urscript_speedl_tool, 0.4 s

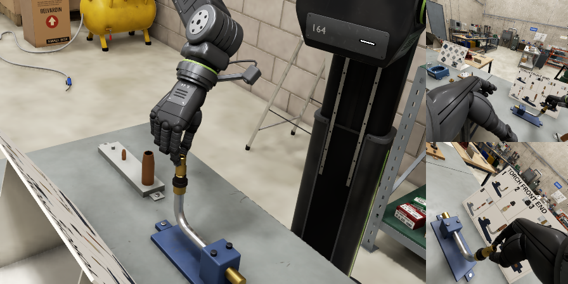R -18 395 638, 0 100 1, -52 1 -86, 2, tips 9 28 104, 15 48 105, 6 37 61, -8 34 54, -18 34 49. L 400 169 629, -75 63 18, 19 -6 98, 81, tips 13 10 103, 18 -89 104, 3 -89 105, -11 -90 102, -24 -88 86. Base. Camera 570, 4 49 87, 100 -9 0

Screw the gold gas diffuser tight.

speedl(in_tool([0.001, 0.000, 0.000, 0.00, 0.00, 0.00]), a=5) # right
rq_move(223) # right
set_thumb([-0.007, -0.034, 0.006]) # right
set_index([-0.003, 0.032, 0.007]) # right
set_middle([0.000, 0.000, 0.000]) # right
set_ring([0.000, 0.000, 0.000]) # right
set_little([0.000, 0.000, 0.000]) # right
speedl(in_tool([0.000, 0.000, 0.000, 0.00, 0.00, 0.00]), a=5) # left
rq_move(0) # left
set_thumb([0.000, 0.000, 0.000]) # left
set_index([0.000, 0.000, 0.000]) # left
set_middle([0.000, 0.000, 0.000]) # left
set_ring([0.000, 0.000, 0.000]) # left
set_little([0.000, 0.000, 0.000]) # left
set_base([0.000, 0.000, 0.000])
